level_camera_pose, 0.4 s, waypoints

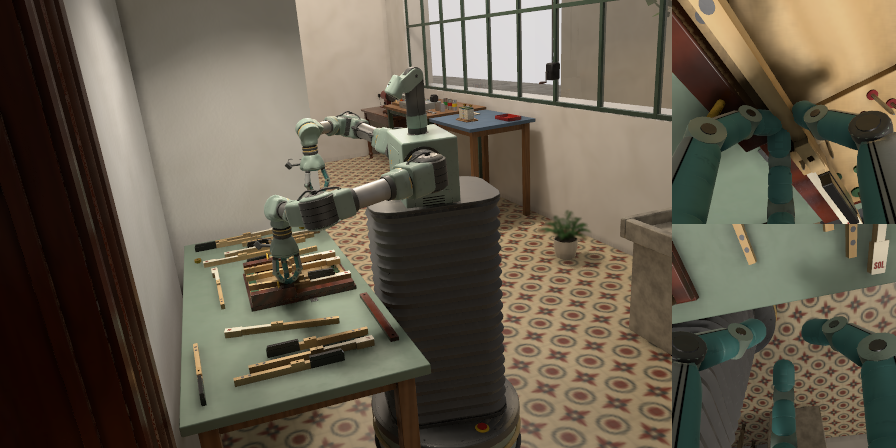R -145 550 2087, 0 100 0, 46 0 89, 32, tips 0 -24 147, 20 12 147, -21 12 146. L -238 707 1634, -4 100 3, -25 -4 97, 6, tips 0 15 146, 5 -7 142, -5 -7 143. Base. Camera 771, -4 31 95, 99 12 0
R464638772500600500546500589032t500500500i500500500m500500500 L440677659496600503475496597006t500500500i500500500m500500500 B500500500

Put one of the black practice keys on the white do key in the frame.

R464638772500600500545500589032 L440678659496600503475496597009t500478487i481515484m519515484
